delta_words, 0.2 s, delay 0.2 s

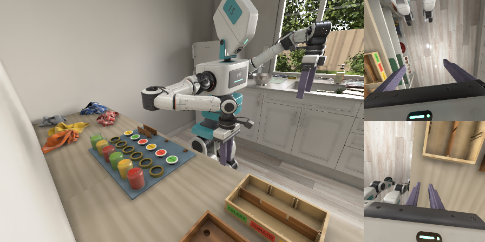R 162 473 590, 0 100 -2, -71 -1 -70, 28. L 560 238 761, 0 100 0, 72 0 69, 128. Base. Camera 1419, -3 42 91, 100 7 0

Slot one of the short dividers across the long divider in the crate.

R left 9 away 16 tipaway 1 L right 0 tipaway 0 B500500500
